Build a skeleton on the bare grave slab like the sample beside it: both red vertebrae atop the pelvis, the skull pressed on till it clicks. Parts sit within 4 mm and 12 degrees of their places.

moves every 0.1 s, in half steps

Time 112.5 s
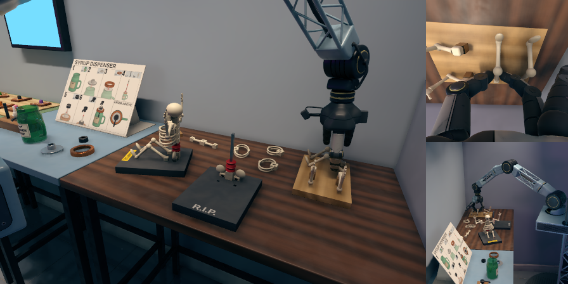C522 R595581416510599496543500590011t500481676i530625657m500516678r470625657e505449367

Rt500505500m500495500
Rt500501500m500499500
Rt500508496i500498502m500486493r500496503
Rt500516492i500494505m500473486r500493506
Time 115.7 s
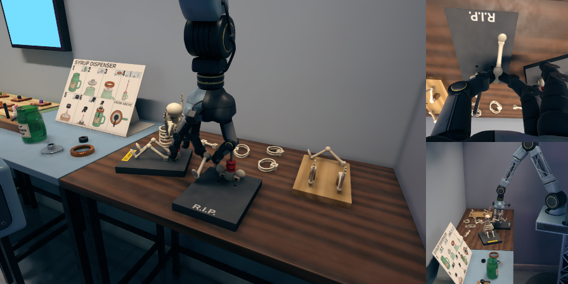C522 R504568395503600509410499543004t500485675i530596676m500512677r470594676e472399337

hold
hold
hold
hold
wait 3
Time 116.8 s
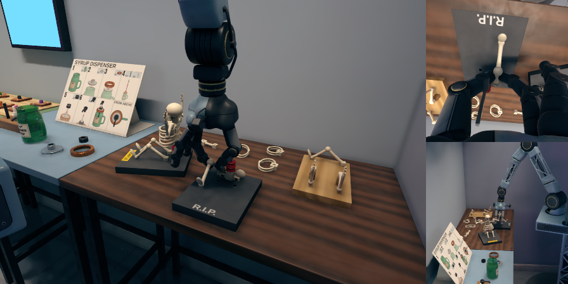C522 R506572392506600507408503538004t500485675i530596676m500512677r470594676e473401340

R500524496
R500518500
R500514500
R498512501
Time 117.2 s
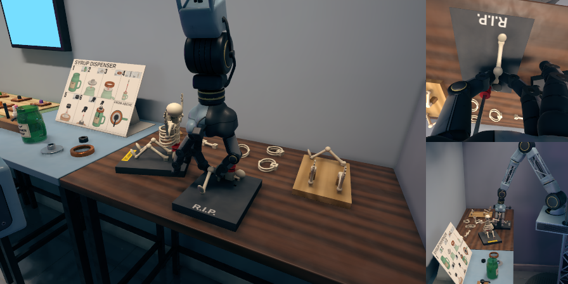C522 R506577391507600506407504537004t500485675i530596676m500512677r470594676e474403344

R498508501
hold
hold
hold
R500508500
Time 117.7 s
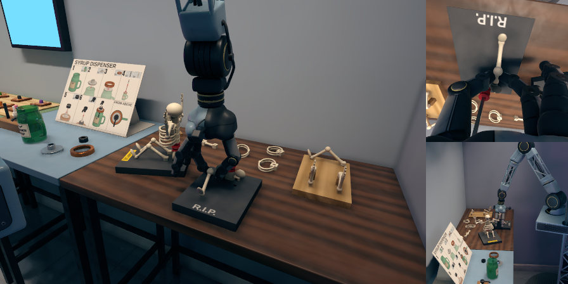C522 R506578391507600506407504537004t500485675i530596676m500512677r470594676e474404345

R500514500
R500512500
hold
hold
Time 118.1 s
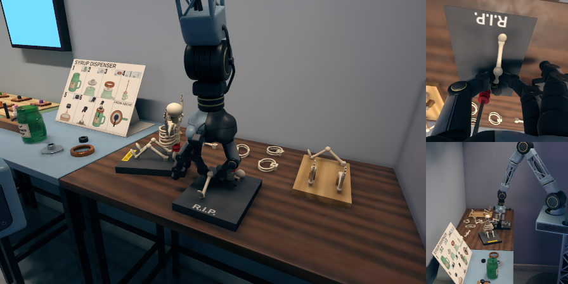C522 R506580391507600506407504537004t500485675i530596676m500512677r470594676e475405347

Rt500515493i500499500m500475488
Rt500505498m500491497
Rt500499500i500501500m500500501
Ri500501500m500501500
hold
Rt500499500m500501499
Rt500497500i500501499m500503499r500502499
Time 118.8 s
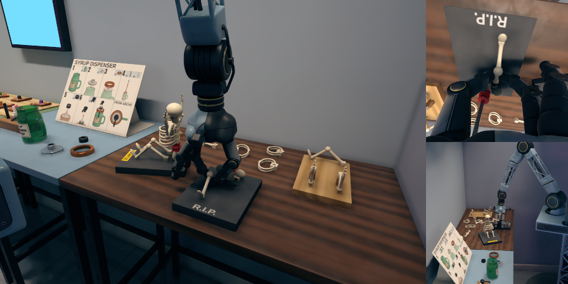C522 R506580391507600506407504537008t500483675i530596676m500515678r470594676e475405347

hold
Rt500497500
Rt500499500i500512493m500502500r500512494
R500498500t500499500i500519489m500502501r500519489
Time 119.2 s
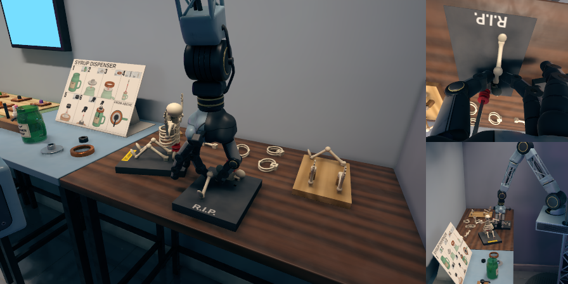C522 R506580391507600506407504537014t500480675i530598675m500517677r470598674e475405347

R500486500i500520488
R504472499i500517488r500517489
R519456495i500510492r500513491
R534442493i500507494r500509493
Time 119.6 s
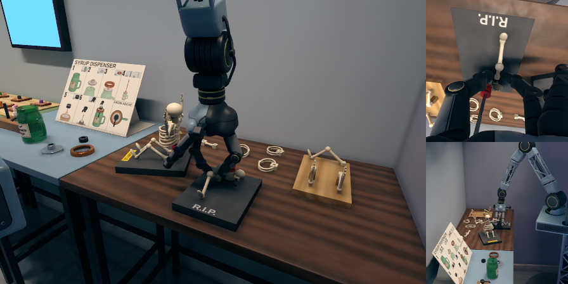C522 R506576391507600506407504537016t500480675i530619662m500519678r470618662e474402342

R536422494
R530406495t500499500r500502498
R521402498i500501499
R523410508
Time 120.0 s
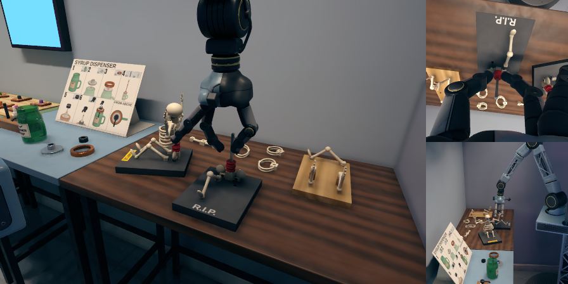C522 R513559390507600506407504537016t500479675i530624658m500519678r470624657e467395329

R541434523498512501500
R562458534498528501500
R572486541499550503500
R571500539499568503500
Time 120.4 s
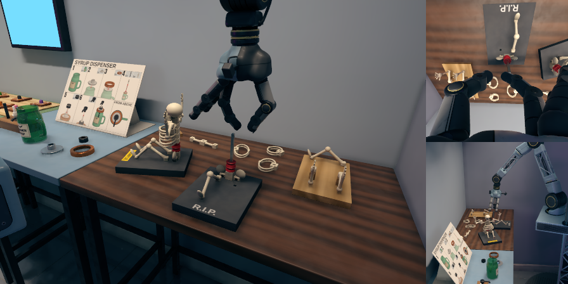C522 R525546396507600504416504555017t500479675i530624657m500519678r470625657e467395330

R563508535497576503500
R558510533499578503500
R552512529499578503500
R548510524499578503500
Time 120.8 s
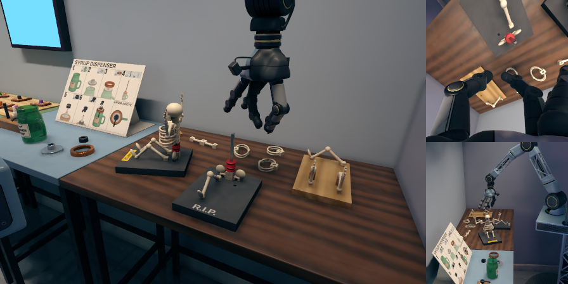C522 R538548403505600499459503591017t500479675i530624657m500519678r470625657e473402341

R544508524501578502500
R543508522501578502500
R543508522501578502500
R540508521501578502500
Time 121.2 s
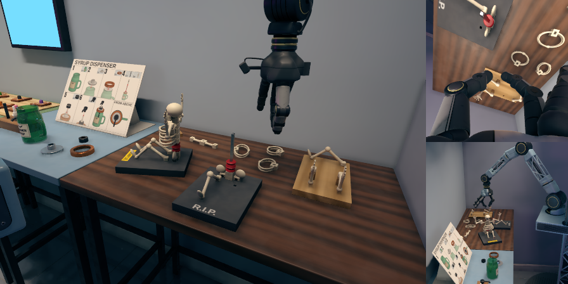C522 R547550407501600497515503599017t500479675i530624657m500519678r470625657e477408350

R540508521503578501500
R540506519503578501500
R540508519503580503500
R538508521505580502500
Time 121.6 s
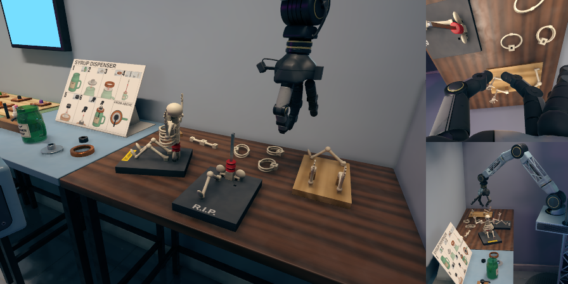C522 R555551412498600498567503574017t500479675i530624657m500519678r470625657e480414358

R538508520504578500500
R540506519504578500500
R540508519504578500500
R538508520504578499500
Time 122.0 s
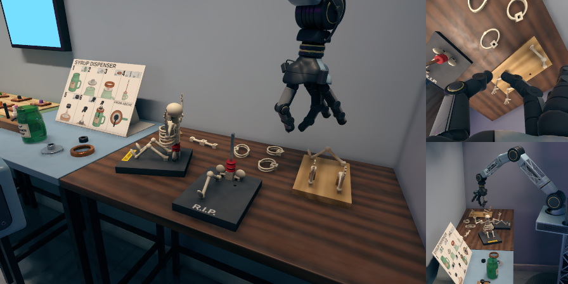C522 R563553416497600502597502525017t500479675i530624657m500519678r470625657e482420364

R537508518504578499500
R538506520504578499500
R540508521504578499500
R541508523504578499500
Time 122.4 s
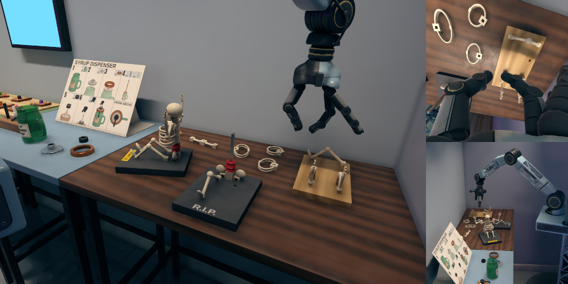C522 R571555420500600505595502468017t500479675i530624657m500519678r470625657e483426371

R541508523503580497500
R544508524503580497500
R546510525502578495500
R549514526500576496500
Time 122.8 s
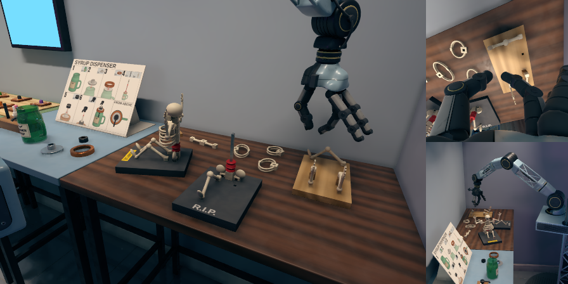C522 R581556425505600505562501421017t500479675i530624657m500519678r470625657e483434380

R552518529500578496500
R555526530500576496500
R549538526500566496500
R538546521500552496500
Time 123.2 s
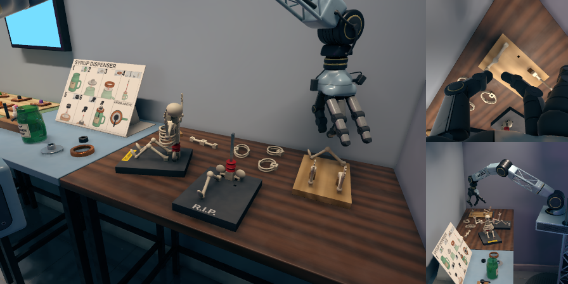C522 R591561430508600501518500402017t500479675i530624657m500519678r470625657e486449389

R522540513501532497500
R508526503
R501512497501502497500
hold
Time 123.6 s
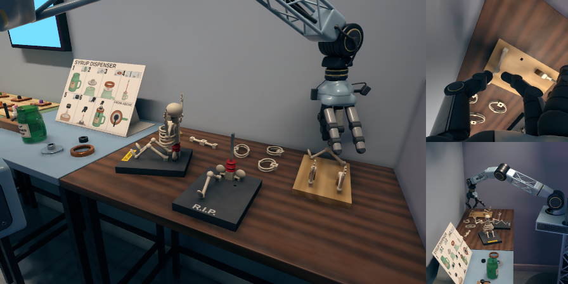C522 R595568432510600499498500400017t500479675i530624657m500519678r470625657e488456392

R501500502500500500500
hold
hold
hold
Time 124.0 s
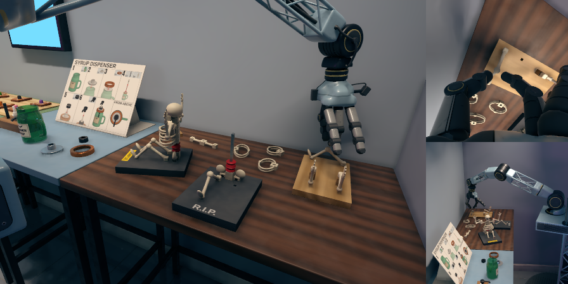C522 R595568432510600499498500400017t500479675i530624657m500519678r470625657e488456392

hold
R501514497500502500500t500496500m500504500
R503528497t500493500m500507500
R503534497501502497500
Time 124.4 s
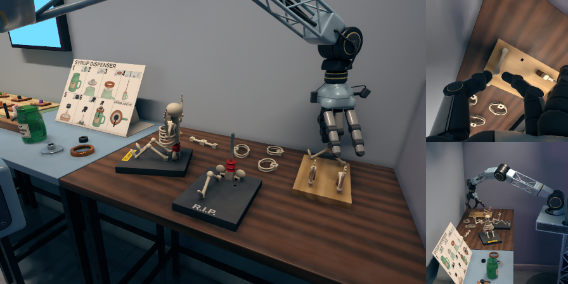C522 R595571432510600499497500400022t500476675i530624657m500521678r470625657e489458392

R502530499
R498520501
R500514500e500510506
Re500506504
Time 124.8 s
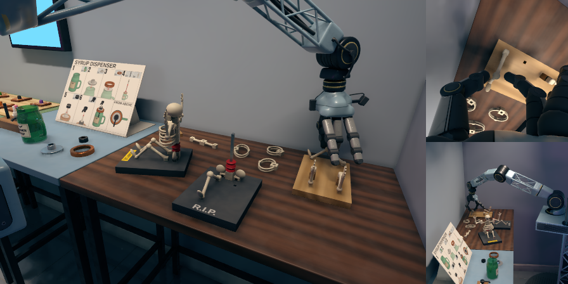C522 R595576432511599500497500400030t500472675i530624657m500526678r470625657e489460393

R500502500
hold
hold
Rt500502500m500497500
Rt500504500m500495500
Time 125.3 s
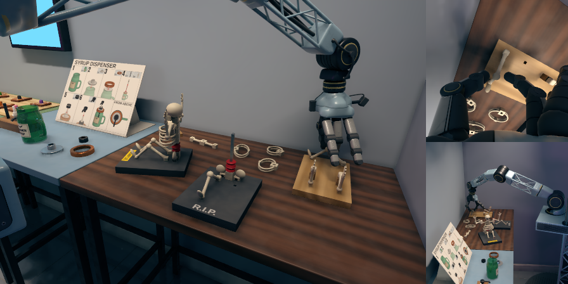C522 R595576432511599500497500400029t500473675i530624657m500525678r470625657e489460393

hold
Rt500504500m500495500
Rt500504500m500495500
Rt500504500m500495500
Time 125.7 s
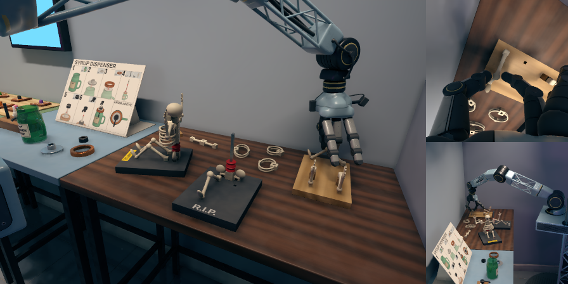C522 R595576432511599500497500400018t500477675i530624657m500519678r470625657e489460393

Rt500504501m500495500
Rt500504501m500495500
Rt500504500m500495500
Rt500504498i500499501m500493497r500499501
Rt500512495i500494505m500481491r500494505
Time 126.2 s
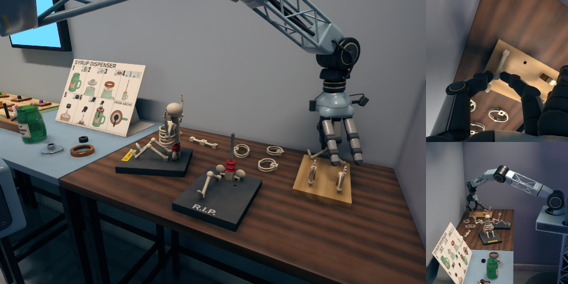C522 R595576432511599500497500400012t500480676i530624657m500515679r470625657e489460393

Rt500519491i500493506m500469484r500493506
R499492498t500521490i500493506m500468482r500493506
R499480498t500522490i500492506m500468483r500492506
R494468496500498500500i500492506r500492506
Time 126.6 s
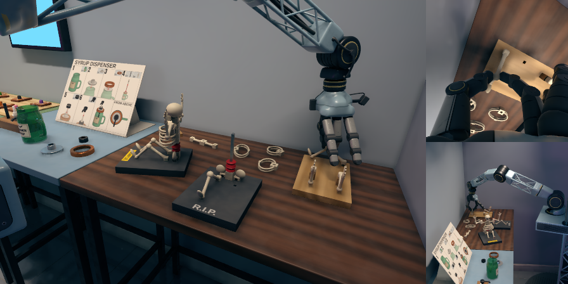C522 R595575432511599500497500400009t500481675i530618663m500513677r470618663e488459393

R483460489500492500500i500492506r500492506
R463458476500480500500i500492505r500492505
R436466458498462501500i500492505r500492505
R419474446498448501500r500493504
